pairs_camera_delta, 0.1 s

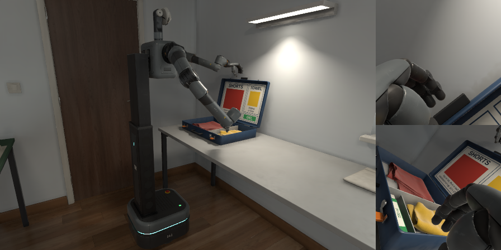R 268 18 1497, 3 76 65, 8 -65 76, 39, tips 17 19 123, 26 75 125, 6 75 124, -15 75 121. L 448 -454 1925, 47 78 42, -78 59 -22, 38, tips 17 -20 123, 26 -74 125, 6 -74 125, -15 -75 121. Base. Camera 561, 0 -97 -26

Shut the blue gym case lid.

R: position x=+0 y=+0 z=+0 grip=+1 thumb thumb_x=+0 thumb_y=+0 thumb_z=+0 index index_x=+0 index_y=+0 index_z=+0 middle middle_x=+0 middle_y=+0 middle_z=+0 ring ring_x=+0 ring_y=+0 ring_z=+0 | L: position x=+5 y=+1 z=+2 rotation rx=+0.0 ry=-0.6 rz=-0.2 grip=+4 thumb thumb_x=+0 thumb_y=+2 thumb_z=+0 index index_x=+0 index_y=-2 index_z=+0 middle middle_x=+0 middle_y=-2 middle_z=+0 ring ring_x=+0 ring_y=-1 ring_z=+0 | base forward=+0 left=+0 turn_left=+0.0
